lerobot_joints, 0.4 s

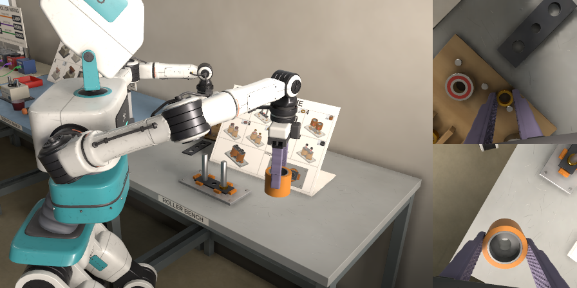R joints 114 15 -107 59 -65 93 -119, 569 -119 967, 0 0 -100, 35 94 0, 69. L joints 114 88 -115 88 -89 89 -73, 381 568 823, 0 0 -100, -96 -29 0, 28. Torso joints 259. Base. Camera 358 -1155 1519, 4 92 -40, 100 -4 1
{"right_j1.pos": 113.8, "right_j2.pos": 15.0, "right_j3.pos": -107.2, "right_j4.pos": 58.9, "right_j5.pos": -64.9, "right_j6.pos": 93.0, "right_j7.pos": -118.6, "right_grip.pos": 54, "left_j1.pos": 114.0, "left_j2.pos": 87.8, "left_j3.pos": -115.2, "left_j4.pos": 88.3, "left_j5.pos": -89.0, "left_j6.pos": 88.9, "left_j7.pos": -72.6, "left_grip.pos": 22, "t1.pos": 259.2, "forward.pos": 0.0, "left.pos": 0.0, "turn_left.pos": 0.0}

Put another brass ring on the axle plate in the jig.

{"right_j1.pos": 114.0, "right_j2.pos": 15.1, "right_j3.pos": -107.2, "right_j4.pos": 58.9, "right_j5.pos": -64.8, "right_j6.pos": 93.1, "right_j7.pos": -118.5, "right_grip.pos": 46, "left_j1.pos": 114.4, "left_j2.pos": 88.2, "left_j3.pos": -114.5, "left_j4.pos": 89.4, "left_j5.pos": -89.2, "left_j6.pos": 90.0, "left_j7.pos": -71.9, "left_grip.pos": 0, "t1.pos": 259.3, "forward.pos": -0.2, "left.pos": 0.0, "turn_left.pos": 0.0}
